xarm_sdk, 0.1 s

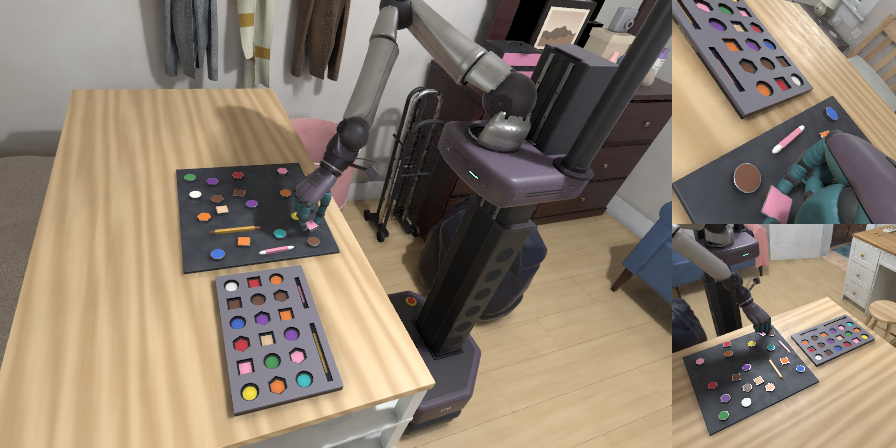R 503 -11 943, 0 1 -100, 92 40 1, 12, tips 15 29 124, 15 67 125, 6 44 67, -9 41 60, -21 40 54. Base. Camera 788 699 1591, -34 -69 -64, -93 33 14
arm.set_servo_cartesian([503.0, -11.2, 943.0, 179.7, -0.6, 113.6])
arm.set_gripper_position(105)
arm.move_thumb(15.3, 28.5, 124.1)
arm.move_index(15.1, 67.0, 125.5)
arm.move_middle(6.3, 43.6, 67.3)
arm.move_ring(-9.5, 40.5, 59.8)
arm.move_little(-21.0, 40.1, 53.8)
base.move(0.0, 0.0, 0.0)

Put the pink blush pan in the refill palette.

arm.set_servo_cartesian([535.5, 35.3, 955.2, 179.0, -2.2, 109.8])
arm.set_gripper_position(0)
arm.move_thumb(15.6, 35.3, 122.5)
arm.move_index(15.9, 59.5, 124.1)
arm.move_middle(6.3, 43.6, 65.3)
arm.move_ring(-10.0, 41.0, 58.6)
arm.move_little(-20.8, 40.6, 52.8)
base.move(-0.2, -0.2, 0.0)
